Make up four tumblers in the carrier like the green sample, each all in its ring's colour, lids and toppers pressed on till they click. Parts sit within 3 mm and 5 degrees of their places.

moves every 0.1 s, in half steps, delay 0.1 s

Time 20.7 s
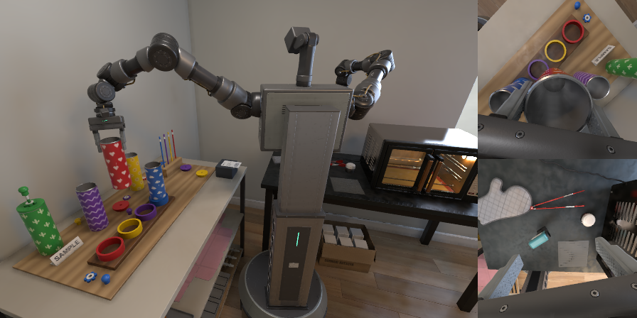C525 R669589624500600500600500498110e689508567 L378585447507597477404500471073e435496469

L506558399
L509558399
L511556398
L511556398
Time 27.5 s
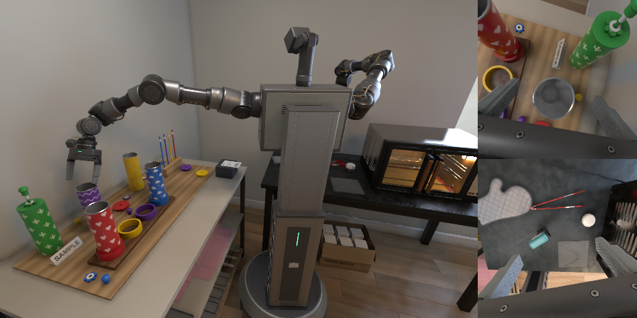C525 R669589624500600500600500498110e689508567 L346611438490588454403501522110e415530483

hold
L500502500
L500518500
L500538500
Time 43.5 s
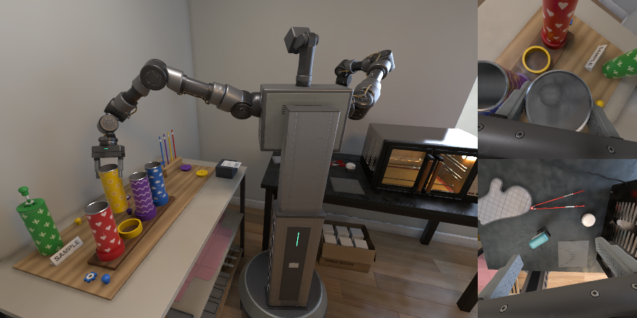C525 R669589624500600500600500498110e689508567 L370612445506589454401499485073e419516484

L578492421500484500500
L574494426500484500500
L560496442500488500500
L541496460499492498500
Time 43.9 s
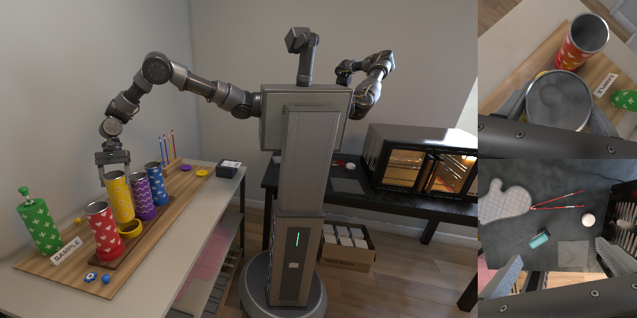C525 R669589624500600500600500498110e689508567 L385611429511589455404499474073e425509473

L519498481499496498500
L506498494
hold
hold
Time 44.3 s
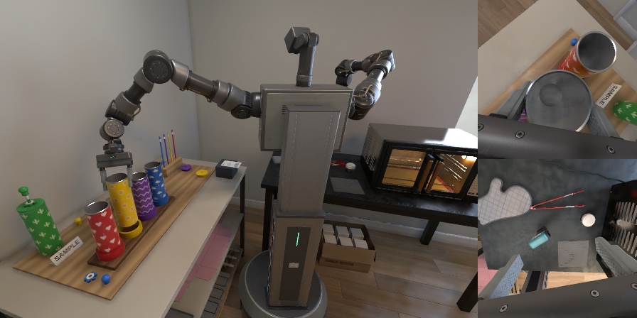C525 R669589624500600500600500498110e689508567 L389611425513588455404500471073e427508469

hold
hold
L501502502
L501506502
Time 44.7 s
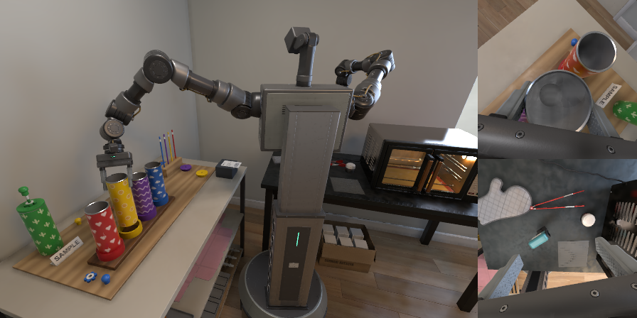C525 R669589624500600500600500498110e689508567 L389611425513588455404499471073e427508469

L500510500
L500510500
L500510500
L502508499
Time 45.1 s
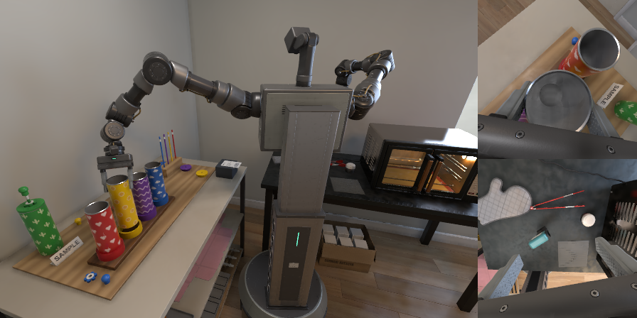C525 R669589624500600500600500498110e689508567 L389613425513588455404500471073e427509469

L502510499
L502510499
L501510502
L500510500
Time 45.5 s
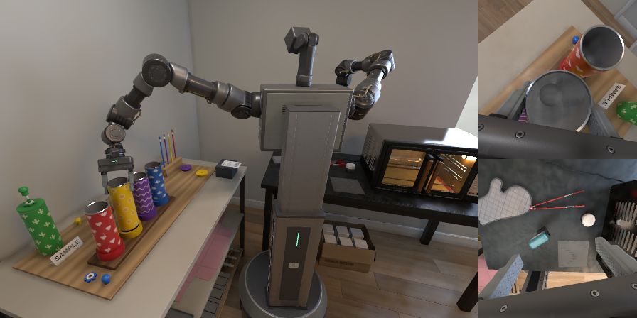C525 R669589624500600500600500498110e689508567 L389616425513588455404500471073e426511468

L500510500
L500510500
L501510502
L501510502
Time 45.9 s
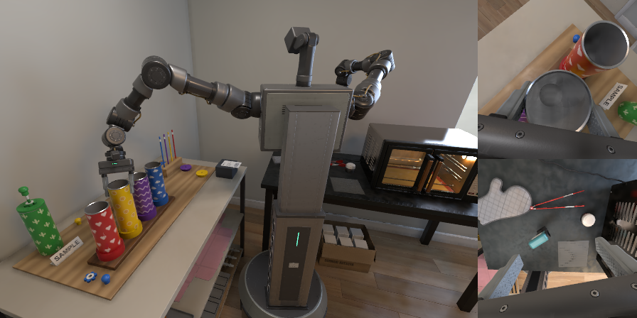C525 R669589624500600500600500498110e689508567 L389618425513588455404500471073e425513468

L500510500
L500510500
L502510499
L502510499
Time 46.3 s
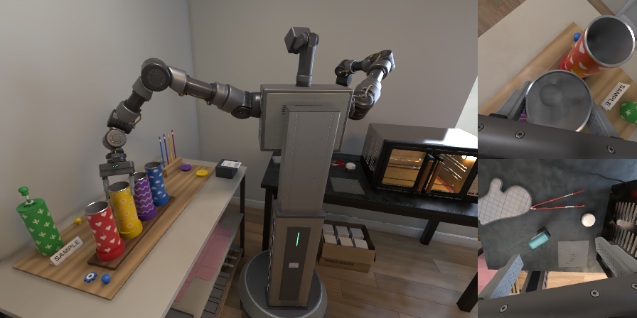C525 R669589624500600500600500498110e689508567 L389621425513588455404499471073e425515468

L501498502
hold
hold
hold
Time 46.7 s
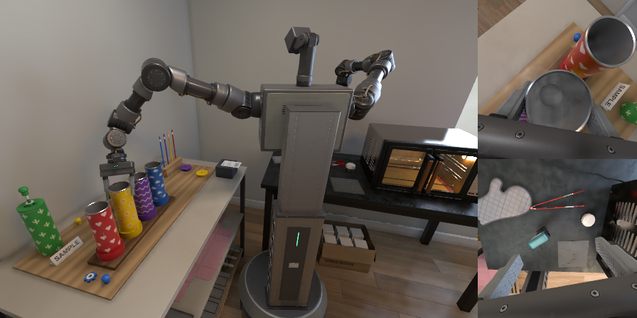C525 R669589624500600500600500498110e689508567 L389621425513588455404499471073e425515468

hold
hold
L502494499
L500492500
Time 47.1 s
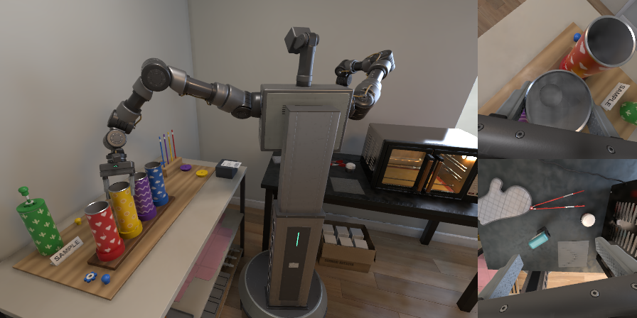C525 R669589624500600500600500498110e689508567 L389621425513588455404499471073e425515468

hold
hold
hold
L502500499
L502504499
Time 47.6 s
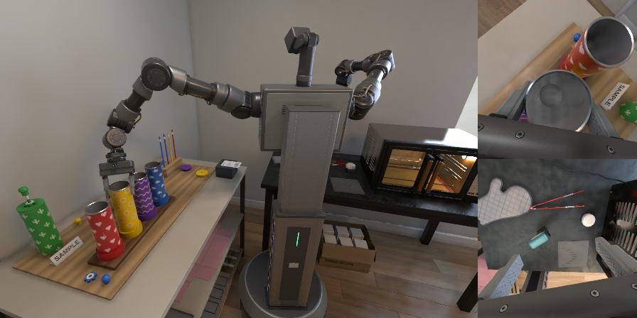C525 R669589624500600500600500498110e689508567 L389620425513588455404500471073e425514468

L502508499
L502510499
L500510500
L500510500
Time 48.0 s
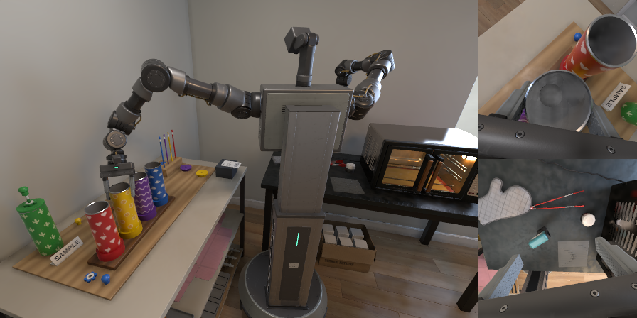C525 R669589624500600500600500498110e689508567 L389622425513588455404500471073e424515468

L501510502
L501510502
hold
L500500500
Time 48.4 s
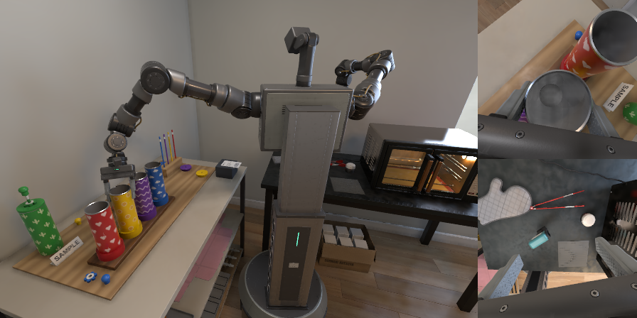C525 R669589624500600500600500498110e689508567 L389624425513588455404500471073e424517467

hold
hold
L500500500501500502512
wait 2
L500500500500500500500
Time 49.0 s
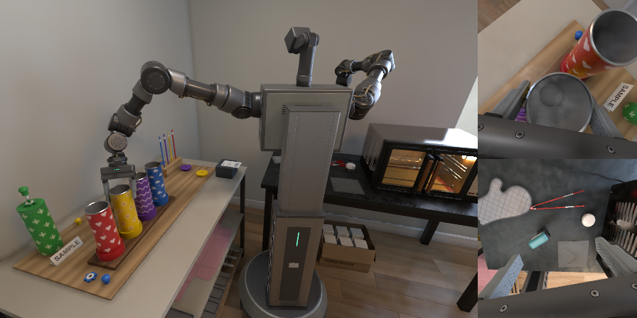C525 R669589624500600500600500498110e689508567 L389624425513588455404499471085e424517467

L500492500
L500470500
L502444499500500500507
L503420501
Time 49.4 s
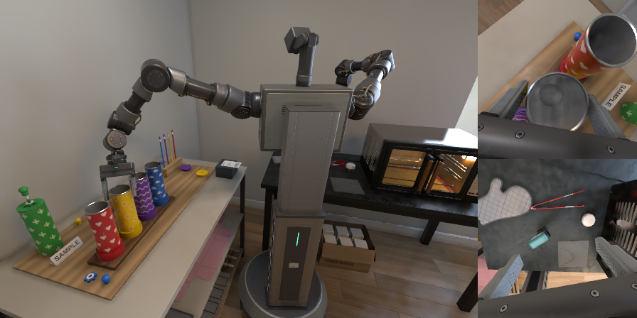C525 R669589624500600500600500498110e689508567 L389620425513588455404499471091e425515467

L503414512502504499500
L504434540505512497500
L505462568510520494500
L507486593513526491500
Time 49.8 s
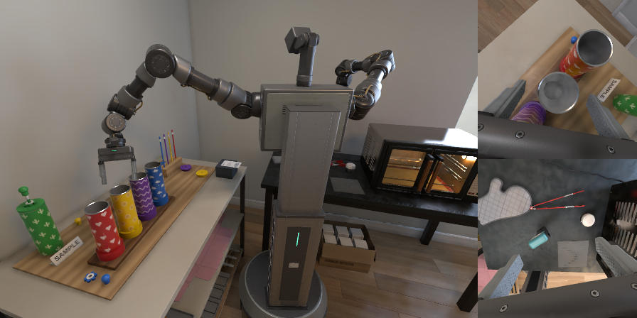C525 R669589624500600500600500498110e689508567 L390606430511589456403501477092e429503470

L508498609516532492500
L510502619516534492500
L512500618518534491500
L517502620517534489500
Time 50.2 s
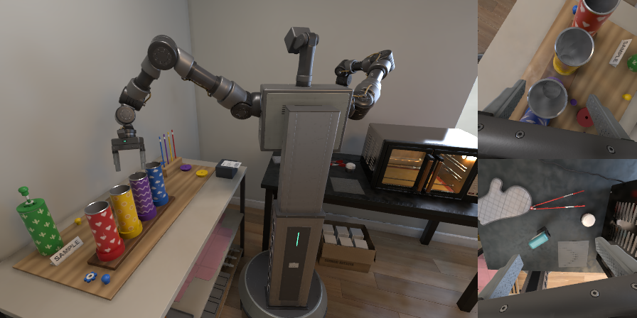C525 R669589624500600500600500498110e689508567 L392605453508593464400508499092e432496475

L522502616517536489500
L529504612518534491500
L537508609518534491500
L544520605518534491500
